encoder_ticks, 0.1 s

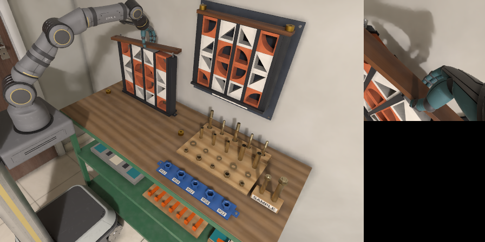R joints 18 38 5 50 14 56 -28, 649 -99 1144, 3 1 -100, 99 15 4, 39, tips 15 12 105, 17 63 105, 3 64 106. Torso joints 578. Base. Camera -175 -941 1599, 63 46 -63, 62 -78 4
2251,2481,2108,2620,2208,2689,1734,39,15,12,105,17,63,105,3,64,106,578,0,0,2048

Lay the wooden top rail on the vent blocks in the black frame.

2252,2478,2109,2637,2210,2675,1730,24,14,34,100,17,50,102,3,56,103,579,0,0,2048
